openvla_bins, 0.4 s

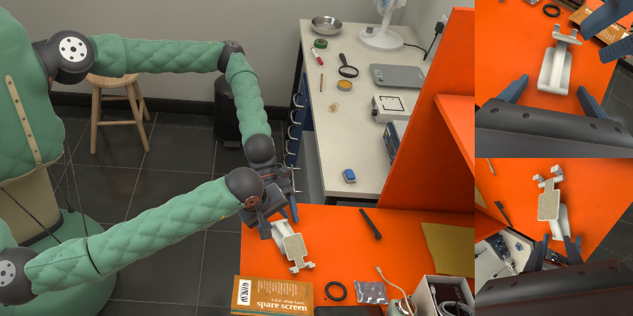R 98 155 1118, 41 44 80, -82 56 11, 38. L 111 177 1211, 24 97 -3, -92 22 -32, 95. Camera 945, 5 -75 -66

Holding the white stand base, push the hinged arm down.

112 112 83 128 128 129 223 123 102 126 128 128 128 221
